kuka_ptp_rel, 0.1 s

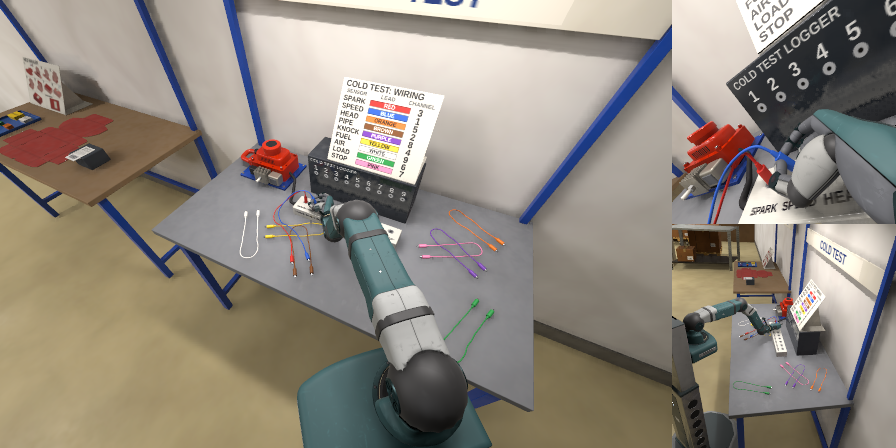R joints 0 83 67 -48 80, 842 38 67, 76 60 -26, 62 -79 1, 2, tips 18 34 107, 19 57 108, 7 45 62. Torso joints 747. Base. Head -15 49. Camera 15 153 856, 64 -17 -75, -26 -97 0

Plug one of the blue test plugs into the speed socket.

PTP_REL {A1 0.18, A2 -0.12, A3 0.53, A4 -0.40, A5 -0.04}
GRIP(0.5)
SET_thumb({thumb_x 0.2, thumb_y 1.3, thumb_z -0.4})
SET_middle({middle_x 0.0, middle_y 0.0, middle_z 1.1})
